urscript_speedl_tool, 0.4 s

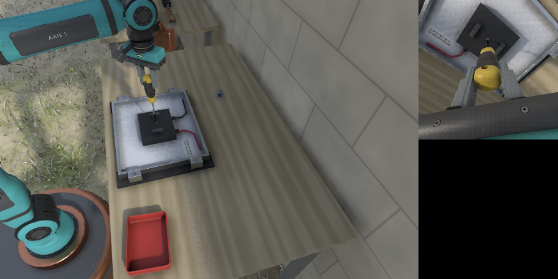R -173 522 689, 0 100 0, -92 0 38, 31. Camera 734, 2 75 66, 100 -3 0

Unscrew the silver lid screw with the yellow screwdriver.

speedl(in_tool([0.003, 0.004, 0.000, 0.03, 0.00, -2.03]), a=5)
rq_move(202)
